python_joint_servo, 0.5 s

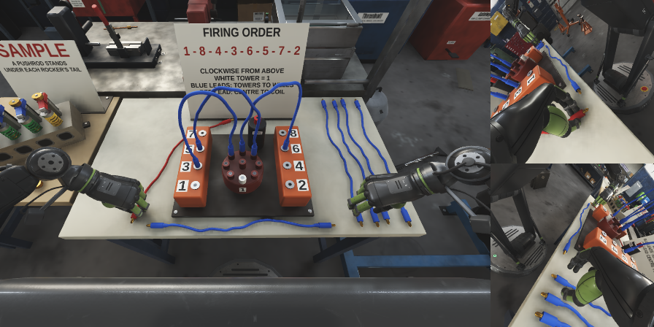R joints 59 92 -86 118 -63 54 99, 279 -320 911, 1 -1 -100, 0 100 -1, 40, tips 15 19 124, 24 74 125, 6 74 125, -10 40 66, -21 39 59. L joints -3 73 -17 113 104 -70 -82, 289 306 877, 0 -1 -100, 14 99 -1, 10, tips 15 -32 124, 24 -57 125, 6 -56 126, -10 -41 64, -21 -39 58. Torso joints 475. Base. Head 0 57. Camera 91 0 1430, 54 0 -84, 0 -100 0
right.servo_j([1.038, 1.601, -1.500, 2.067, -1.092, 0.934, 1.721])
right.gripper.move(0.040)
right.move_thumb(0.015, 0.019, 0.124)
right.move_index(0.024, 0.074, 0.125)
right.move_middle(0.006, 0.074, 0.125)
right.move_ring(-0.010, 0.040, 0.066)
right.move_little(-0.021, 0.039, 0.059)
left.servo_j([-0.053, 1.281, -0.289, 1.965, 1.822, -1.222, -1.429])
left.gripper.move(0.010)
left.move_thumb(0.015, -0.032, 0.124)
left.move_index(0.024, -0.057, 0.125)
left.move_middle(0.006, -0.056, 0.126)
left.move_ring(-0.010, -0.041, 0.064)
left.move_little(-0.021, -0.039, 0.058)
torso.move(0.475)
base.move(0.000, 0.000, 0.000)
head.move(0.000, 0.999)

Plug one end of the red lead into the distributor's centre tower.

right.servo_j([1.040, 1.603, -1.499, 2.069, -1.092, 0.937, 1.723])
right.move_index(0.024, 0.075, 0.125)
left.servo_j([-0.329, 1.773, -0.446, 2.161, 2.229, -0.617, -1.679])
left.gripper.move(0.000)
left.move_thumb(0.016, -0.044, 0.121)
left.move_index(0.023, -0.050, 0.123)
left.move_middle(0.005, -0.048, 0.123)
left.move_ring(-0.010, -0.040, 0.059)
left.move_little(-0.020, -0.039, 0.054)
torso.move(0.474)
